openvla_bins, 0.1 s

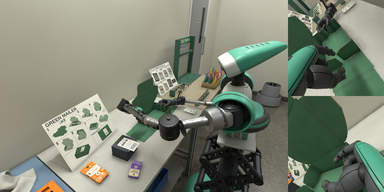R 151 82 1409, -58 41 -70, -82 -27 51, 29, tips 23 16 124, 18 78 126, 6 43 73, -10 41 65, -22 39 59. L -31 172 1127, 9 84 53, -59 47 -66, 9, tips 30 -51 118, 22 -109 122, 6 -41 67, -10 -38 60, -22 -37 55. Base. Camera 758, -1 -90 -43

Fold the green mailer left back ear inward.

128 128 128 128 128 128 95 128 128 128 128 128 128 128 128 128 128 128 128 128 128 128 128 128 128 128 128 128 175 126 134 127 127 128 128 128 128 128 128 128 128 128 128 129 128 128 128
